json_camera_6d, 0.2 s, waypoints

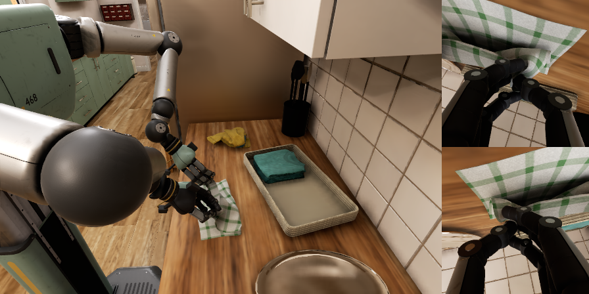R -28 190 709, 69 48 55, -14 -65 75, 0, tips 0 -7 144, 23 -7 143, 0 8 149, -23 -5 144. L -48 109 827, 68 69 24, -4 -30 95, 0, tips 0 6 144, 23 2 144, 0 -12 148, -23 6 143. Base. Camera 1524, -4 -83 -55
{"right": {"position": [-0.028, 0.190, 0.709], "rotation": [-0.712, 0.590, 0.380, -0.142, -0.651, 0.746], "gripper": 0.000, "thumb": [0.000, -0.007, 0.144], "index": [0.023, -0.007, 0.143], "middle": [0.000, 0.008, 0.149], "ring": [-0.023, -0.005, 0.144]}, "left": {"position": [-0.048, 0.109, 0.827], "rotation": [-0.729, 0.662, 0.177, -0.039, -0.299, 0.953], "gripper": 0.000, "thumb": [0.000, 0.006, 0.144], "index": [0.023, 0.002, 0.144], "middle": [0.000, -0.012, 0.148], "ring": [-0.023, 0.006, 0.143]}, "base": [0.000, 0.000, 0.000]}

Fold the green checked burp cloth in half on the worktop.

{"right": {"position": [-0.032, 0.200, 0.715], "rotation": [-0.680, 0.612, 0.404, -0.148, -0.654, 0.742], "gripper": 0.000, "thumb": [0.000, 0.003, 0.139], "index": [0.023, -0.006, 0.144], "middle": [0.000, -0.007, 0.143], "ring": [-0.023, -0.006, 0.143]}, "left": {"position": [-0.052, 0.118, 0.832], "rotation": [-0.723, 0.667, 0.178, -0.035, -0.293, 0.956], "gripper": 0.000, "thumb": [0.000, -0.007, 0.137], "index": [0.023, 0.004, 0.143], "middle": [0.000, 0.003, 0.142], "ring": [-0.023, 0.006, 0.143]}, "base": [0.000, 0.000, 0.000]}
